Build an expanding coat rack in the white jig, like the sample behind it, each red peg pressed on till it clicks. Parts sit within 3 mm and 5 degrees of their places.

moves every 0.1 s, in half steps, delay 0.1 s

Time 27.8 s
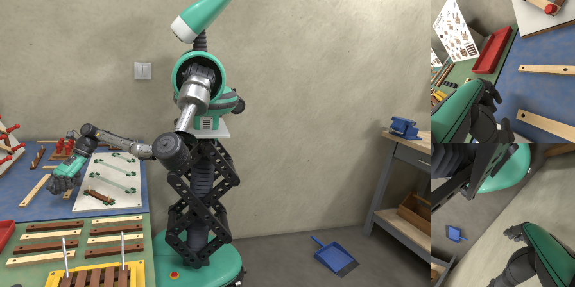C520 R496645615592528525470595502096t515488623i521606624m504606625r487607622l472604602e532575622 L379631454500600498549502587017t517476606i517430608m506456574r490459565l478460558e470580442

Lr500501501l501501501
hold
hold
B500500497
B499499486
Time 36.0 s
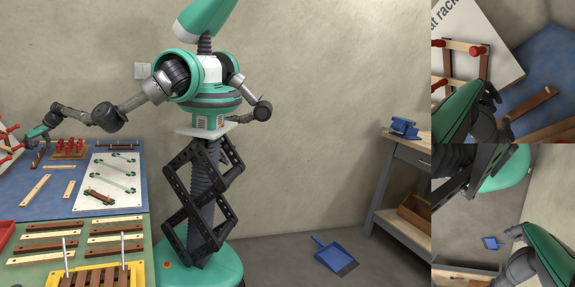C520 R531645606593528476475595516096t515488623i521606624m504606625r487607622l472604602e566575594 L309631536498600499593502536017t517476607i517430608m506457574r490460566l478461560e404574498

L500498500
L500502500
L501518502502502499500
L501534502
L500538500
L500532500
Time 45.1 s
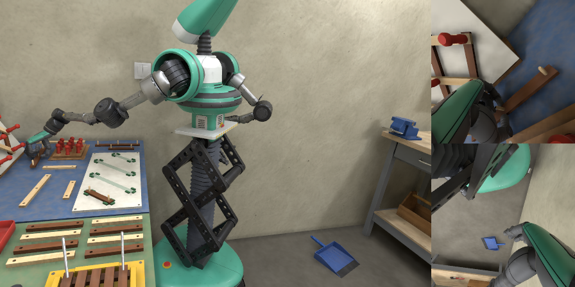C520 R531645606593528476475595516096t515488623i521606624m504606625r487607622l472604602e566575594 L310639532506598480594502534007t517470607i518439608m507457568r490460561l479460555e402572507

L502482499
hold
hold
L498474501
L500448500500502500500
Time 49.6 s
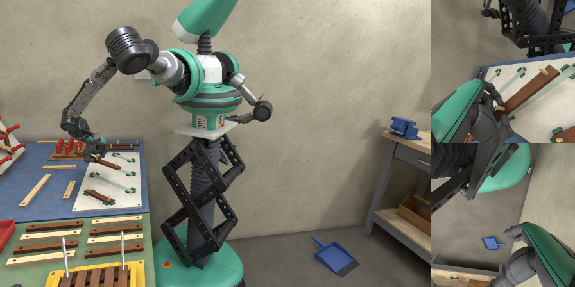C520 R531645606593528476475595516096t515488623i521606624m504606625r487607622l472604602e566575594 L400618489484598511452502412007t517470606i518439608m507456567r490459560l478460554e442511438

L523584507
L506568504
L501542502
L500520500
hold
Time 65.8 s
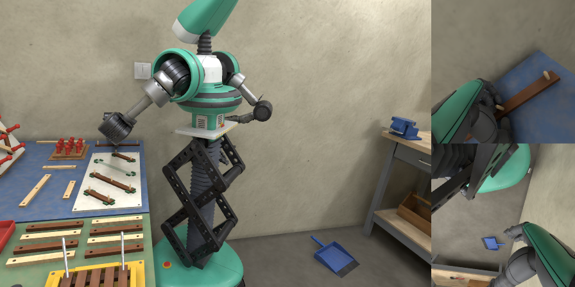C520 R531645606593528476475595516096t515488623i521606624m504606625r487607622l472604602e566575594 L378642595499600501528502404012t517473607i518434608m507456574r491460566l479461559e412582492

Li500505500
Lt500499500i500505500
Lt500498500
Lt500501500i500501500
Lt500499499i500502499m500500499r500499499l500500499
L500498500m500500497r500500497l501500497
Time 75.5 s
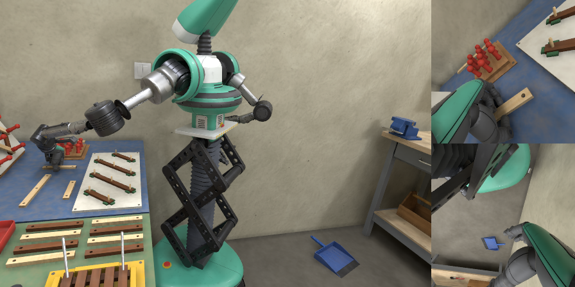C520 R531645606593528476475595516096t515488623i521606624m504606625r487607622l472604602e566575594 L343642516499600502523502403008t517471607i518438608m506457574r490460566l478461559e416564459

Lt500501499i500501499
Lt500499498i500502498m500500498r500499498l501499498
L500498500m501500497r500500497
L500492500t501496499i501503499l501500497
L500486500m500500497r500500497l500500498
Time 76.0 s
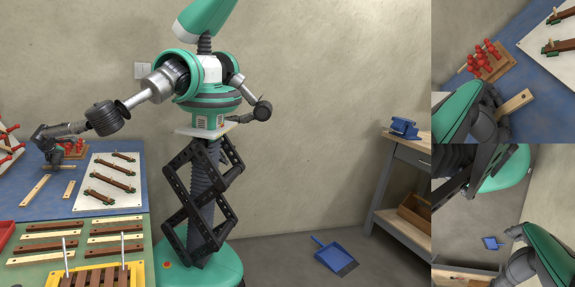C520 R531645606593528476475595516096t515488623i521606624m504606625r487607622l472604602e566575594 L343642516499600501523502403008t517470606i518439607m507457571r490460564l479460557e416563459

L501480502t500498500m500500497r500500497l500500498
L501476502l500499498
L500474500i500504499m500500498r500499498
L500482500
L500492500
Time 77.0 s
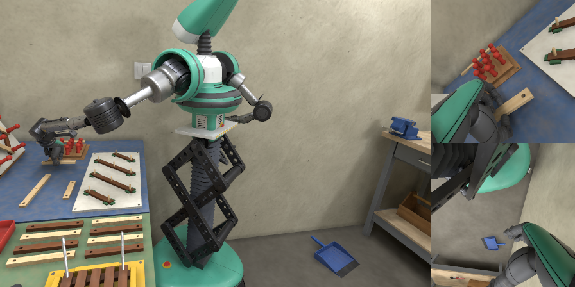C520 R531645606593528476475595516096t515488623i521606624m504606625r487607622l472604602e566575594 L343635517500600501524501403007t518470607i518438608m506457567r490459560l479460555e416560457

L530474550500474500500
L543482566500468500500
L553488570502464499500
L559488563502462499500
L564488556502462499500
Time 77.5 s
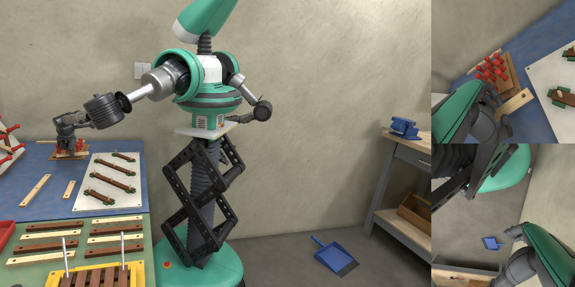C520 R531645606593528476475595516096t515488623i521606624m504606625r487607622l472604602e566575594 L355631532500600500550500414007t518470607i518439608m506457567r490459560l479460555e419555452

L567488552502462499500
L571490546501462497500
L573490543501462497500
L578490534500462500500
L576492526500462500500e510518502
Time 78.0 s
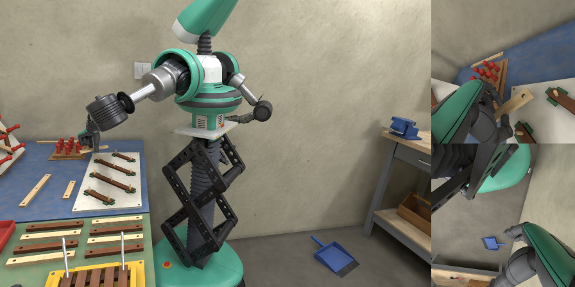C520 R531645606593528476475595516096t515488623i521606624m504606625r487607622l472604602e566575594 L373628543500600501576501435007t518470607i518439608m506457567r490459560l479460555e422557450

L564500518500470500500
L545510512500480500500
L525514506499490498500
L508510503499496498500
hold
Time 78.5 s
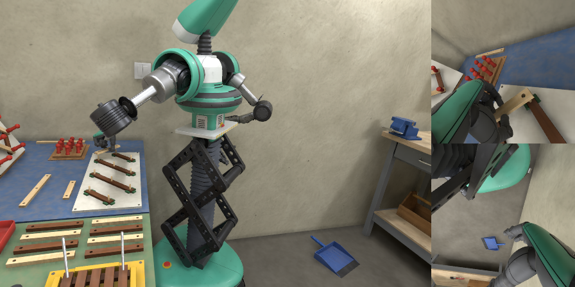C520 R531645606593528476475595516096t515488623i521606624m504606625r487607622l472604602e566575594 L384629546500600501586501449007t518470607i518439608m506457567r490459560l479460555e424562451

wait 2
L500500500
L497502499500498500500
L496506500
L496508502501498502500
L498510501
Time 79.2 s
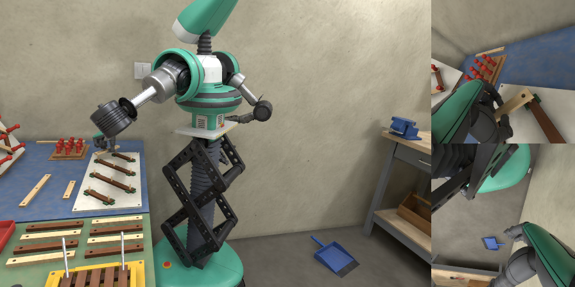C520 R531645606593528476475595516096t515488623i521606624m504606625r487607622l472604602e566575594 L383630546500600501586501449007t518470607i518439608m506457567r490459560l479460555e424562452

L500510500
L500510500
L502510499
L500510500
L500510500
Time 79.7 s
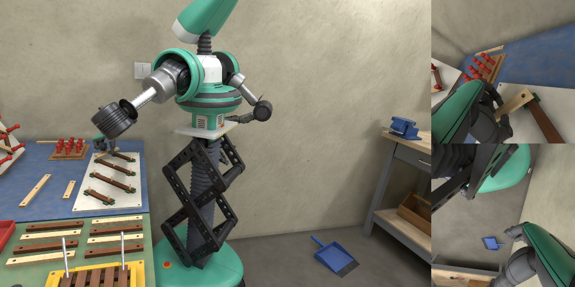C520 R531645606593528476475595516096t515488623i521606624m504606625r487607622l472604602e566575594 L383633546499600501586501450007t518470607i518439608m506457567r490459560l479460555e424564452

L500510500
L500512500
L500512500
L500510500
L500510500
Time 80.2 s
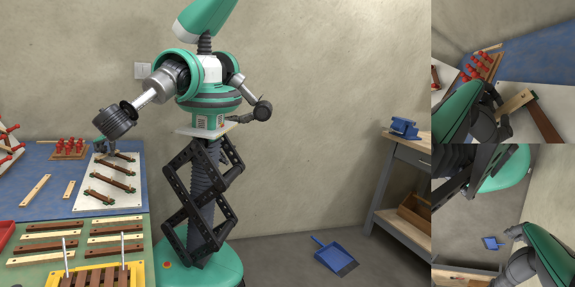C520 R531645606593528476475595516096t515488623i521606624m504606625r487607622l472604602e566575594 L383636546499600501586501450007t518470607i518439608m506457567r490459560l479460555e425565453

L501510502
L500510500
L500506500
L500498500
hold
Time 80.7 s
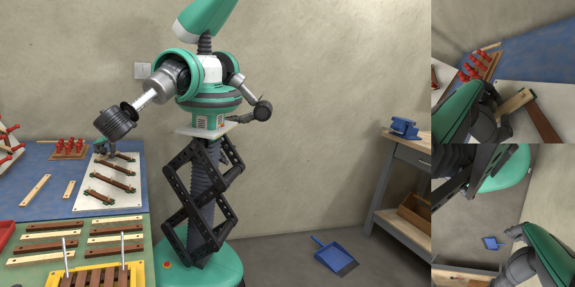C520 R531645606593528476475595516096t515488623i521606624m504606625r487607622l472604602e566575594 L383638546499600501586502450007t518470606i518439608m506457567r490459560l479460555e425566453

hold
hold
hold
hold
Li501503498
Lt500499500i500501500
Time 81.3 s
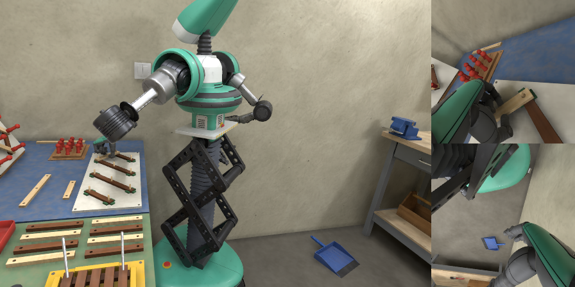C520 R531645606593528476475595516096t515488623i521606624m504606625r487607622l472604602e566575594 L383637546499600501586501450007t518470607i518438608m506457567r490459560l479460555e425566453

Lt500501500i500499500
Lt500502500i500499500
Lt500503500i500498500
Lt500503500i500498500
hold
Lt500499500i500498500m500500503r500500502l500500502
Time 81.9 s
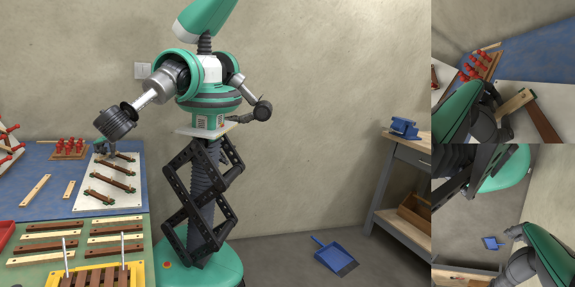C520 R531645606593528476475595516096t515488623i521606624m504606625r487607622l472604602e566575594 L383637546499600501586501450012t518473607i518435608m506457567r490459560l479460555e425566453

L502498499t499501500i499497500m500500505
L502484499t499503499i499495499m500500505r500499503
L500468500m500500504r500500502l500500502
L498452501t500502500r500500502
L500450500r500500502
L500466500r500500502l500501501
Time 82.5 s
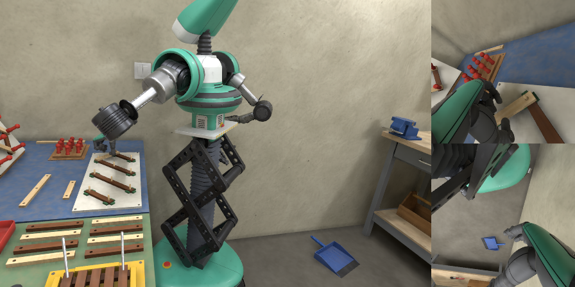C520 R531645606593528476475595516096t515488623i521606624m504606625r487607622l472604602e566575594 L383630546499600501586502450017t517476606i517430607m506457574r490459564l478460558e424562451

L500486500
Lr500501501
Ll501500501
Ll501500501
Lt500502504i499497506
Lt501511513i498486515
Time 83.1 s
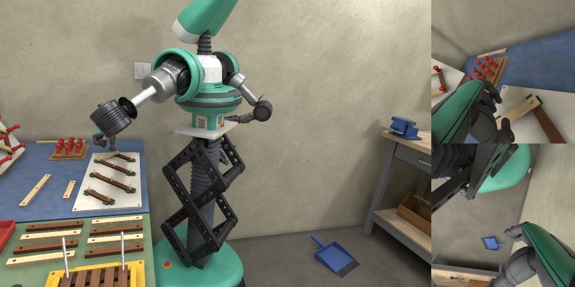C520 R531645606593528476475595516096t515488623i521606624m504606625r487607622l472604602e566575594 L383627546499600501586501450018t517476607i517430609m506457574r490460566l479461559e424561451

Lt501524517i498472516
Lt499530512i500469509
Lt500526505
Lt498515500
Lt498506499i500498500
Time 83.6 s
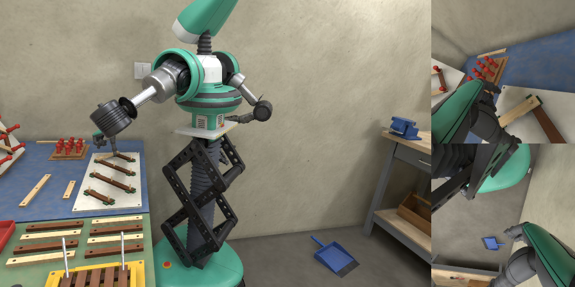C520 R531645606593528476475595516096t515488623i521606624m504606625r487607622l472604602e566575594 L383627546499600501586501450070t517511624i516395624m506457574r490460566l479461559e424561451

hold
hold
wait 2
Le512516501
Le526534503
Le536544505
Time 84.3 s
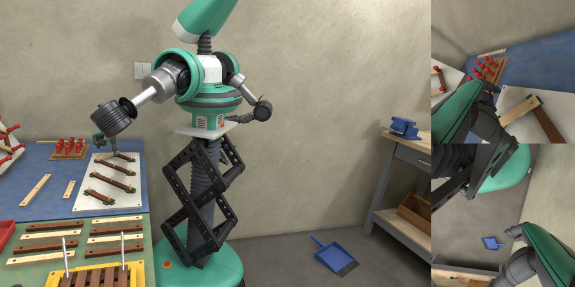C520 R531645606593528476475595516096t515488623i521606624m504606625r487607622l472604602e566575594 L383627546499600501586501450071t515512623i515394624m506457574r490460566l479461559e426564451

L500500500e542550509
Le546554513
Le551558518
Le556560524
Le561562531
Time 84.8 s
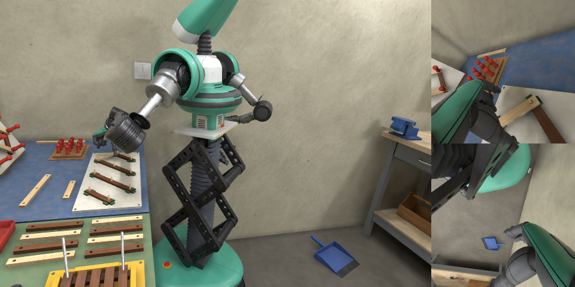C520 R531645606593528476475595516096t515488623i521606624m504606625r487607622l472604602e566575594 L383627546499600501586501450071t515512623i515394624m506457574r490460566l479461559e438578454

L502500499e563560539
Le549544532
hold
hold
hold
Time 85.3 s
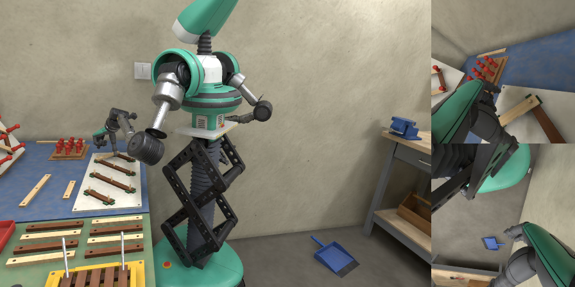C520 R531645606593528476475595516096t515488623i521606624m504606625r487607622l472604602e566575594 L383627546499600501586501450071t515512623i515394624m506457574r490460566l479461559e448587460

L489502468500508500500t500494501i500502500
L477502433500520500500t500489502i500507502
L471502403500528500500t500484501i500512501
L472500389500534500500t500487500i500515501e495386416
L477500382500536500500t500490500i500513500e500376425
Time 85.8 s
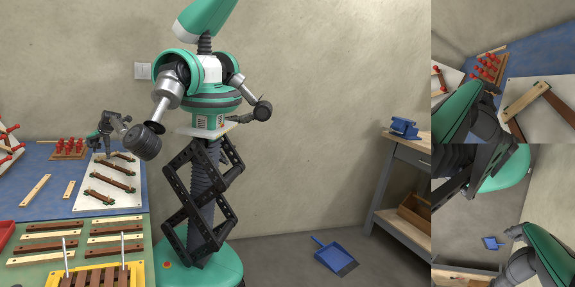C520 R531645606593528476475595516096t515488623i521606624m504606625r487607622l472604602e566575594 L379628531499600501578501437054t515499625i515404625m506457574r490460566l479461559e447570445

L482498384500536500500t500490500i500512500e506390444
L490500385498536501500t500487500i500513500e522422463
L495500383498536501500t500487500i500512500e547476482
L502502379498536501500t500490500i500512500e561516498
L512502381499536498500t500492500i500505500e555530505
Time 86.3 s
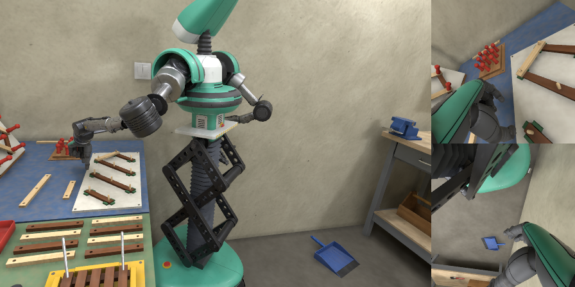C520 R531645606593528476475595516096t515488623i521606624m504606625r487607622l472604602e566575594 L375628502499600501553501415026t515482625i515424625m506457574r490460566l479461559e455556437

L522502388499536498500t500498500i500505500e542520504
L528506396499534498500t500497500e532522507
L524512420499526498500t500498499i500505499r500500499e523528511
L519516447501518497500t500498500i500501500r499500500e511522510
L512514474t500496499i500503499r500500499e503512505
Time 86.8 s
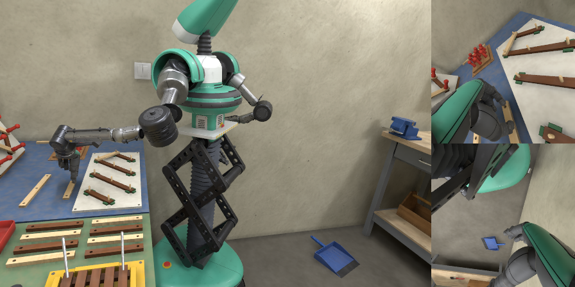C520 R531645606593528476475595516096t515488623i521606624m504606625r487607622l472604602e566575594 L379629476498600501529502404017t515476624i516431625m506457574r490460566l479461559e463562438

Lt500501500i500498500r500500501
Lt500501500i499500500
hold
L501502502
L499514503499502498500
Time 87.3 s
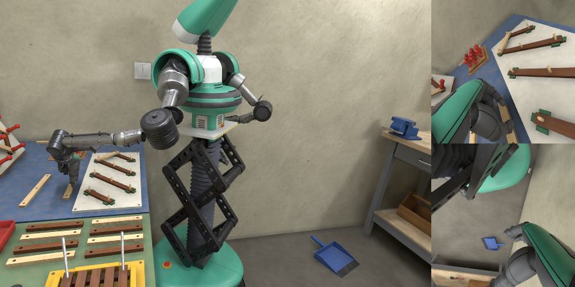C520 R531645606593528476475595516096t515488623i521606624m504606625r487607622l472604602e566575594 L380630474499600502526502404017t515476624i515431625m506457574r490460567l479461560e463562439

L500526504
L500528504499502498500
L499524503
L493512499
L489504496
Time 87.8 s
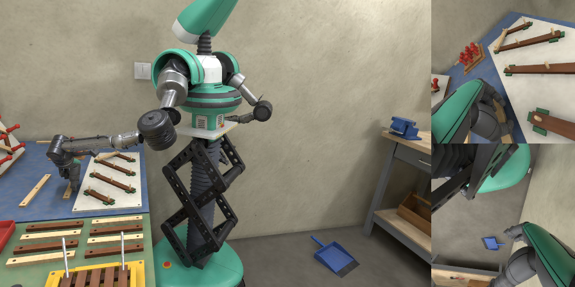C520 R531645606593528476475595516096t515488623i521606624m504606625r487607622l472604602e566575594 L380636475501600501525501403017t515476624i515431625m506457574r490460567l479461560e461563439

L482500495
L480500494
L480500494
L482498495
L488498497
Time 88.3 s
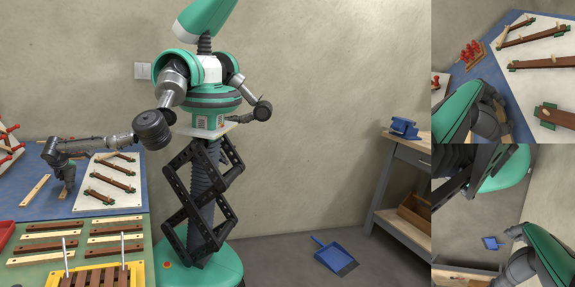C520 R531645606593528476475595516096t515488623i521606624m504606625r487607622l472604602e566575594 L376637474500600501525501403017t515476624i515431625m506457574r490460567l479461560e456564440

L496500500
hold
hold
L500482500
L500466500
